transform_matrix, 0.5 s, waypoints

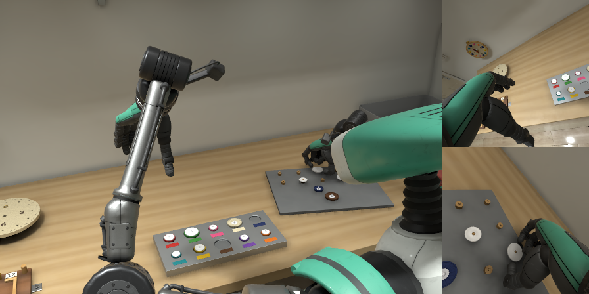R 662 -359 852, 1 1 -100, 100 7 1, 26, tips 16 18 107, 16 75 107, 6 43 74, -10 40 66, -21 39 59. L 467 284 1185, 0 0 -100, -100 0 0, 96, tips 15 12 123, 21 -106 124, 4 -106 125, -13 -107 122, -28 -104 102. Base. Camera -242 613 1578, 75 -50 -44, -57 -82 -3
right matrix: -0.075 0.997 0.006 0.662 0.997 0.075 0.013 -0.359 0.012 0.006 -1.000 0.852; gripper: 0.026; thumb: 0.016 0.018 0.107; index: 0.016 0.075 0.107; middle: 0.006 0.043 0.074; ring: -0.010 0.040 0.066; little: -0.021 0.039 0.059
left matrix: 0.000 -1.000 0.001 0.467 -1.000 0.000 0.000 0.284 0.000 -0.001 -1.000 1.185; gripper: 0.096; thumb: 0.015 0.012 0.123; index: 0.021 -0.106 0.124; middle: 0.004 -0.106 0.125; ring: -0.013 -0.107 0.122; little: -0.028 -0.104 0.102
base: 0.000 0.000 0.000

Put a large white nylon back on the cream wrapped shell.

right matrix: -0.075 0.997 0.006 0.662 0.997 0.074 0.013 -0.359 0.012 0.007 -1.000 0.852; gripper: 0.019; thumb: 0.017 0.023 0.107; index: 0.017 0.070 0.108
left matrix: 0.000 -1.000 0.001 0.467 -1.000 0.000 -0.001 0.285 0.001 -0.001 -1.000 1.185
